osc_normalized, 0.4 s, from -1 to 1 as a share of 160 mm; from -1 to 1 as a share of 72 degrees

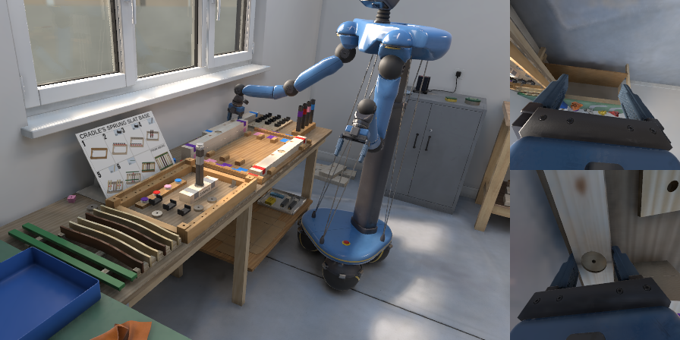R 610 -558 15, 12 -12 -99, -69 71 -17, 61. L 387 474 201, 44 38 -81, -64 76 0, 94. Base. Camera 1235 1778 790, -29 -86 -41, -95 29 7

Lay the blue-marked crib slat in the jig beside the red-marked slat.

[0.013, 0.030, 0.179, 0.000, 0.000, 0.000, -0.10, 0.000, 0.000, 0.000, 0.000, 0.000, 0.000, -1.00, 0.000, 0.000, 0.000]
